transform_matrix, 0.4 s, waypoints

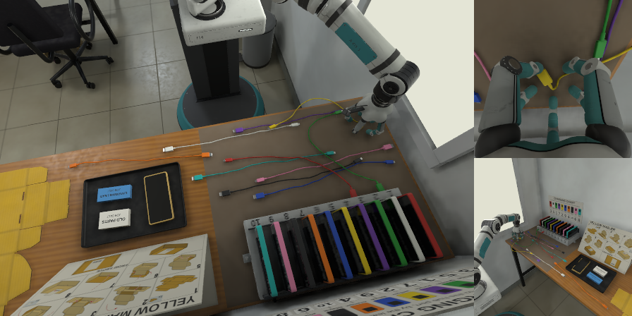R 622 463 838, -5 9 -99, -59 80 10, 61, tips 0 -39 146, 37 -12 146, 22 31 146, -22 31 147, -37 -12 146. Base. Camera 981 -56 1599, -38 6 -92, 20 98 -2
matrix: -0.805 -0.591 -0.052 0.622 -0.593 0.800 0.092 0.463 -0.013 0.104 -0.994 0.838; gripper: 0.061; thumb: 0.000 -0.039 0.146; index: 0.037 -0.012 0.146; middle: 0.022 0.031 0.146; ring: -0.022 0.031 0.147; little: -0.037 -0.012 0.146
base: 0.000 0.000 0.000

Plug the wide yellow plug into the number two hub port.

matrix: -0.825 -0.561 -0.060 0.621 -0.565 0.819 0.100 0.467 -0.007 0.116 -0.993 0.828; gripper: 0.040; thumb: 0.000 -0.042 0.147; index: 0.020 -0.006 0.147; middle: 0.011 0.016 0.147; ring: -0.011 0.016 0.147; little: -0.019 -0.006 0.147
